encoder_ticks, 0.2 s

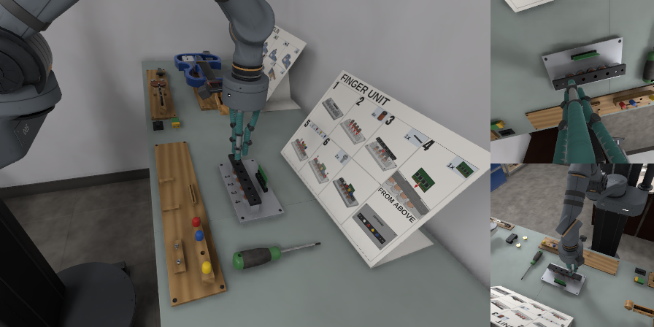R joints 28 -34 40 98 -13 49 -37, 587 -32 96, -1 0 -100, 51 -86 0, 16. Torso joints 820. Base. Camera 405 -547 493, 29 73 -62, 95 -30 8
2365,1661,2507,3168,1901,2602,1624,16,820,0,0,2048

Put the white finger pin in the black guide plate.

2367,1658,2508,3172,1907,2592,1626,9,820,0,0,2048
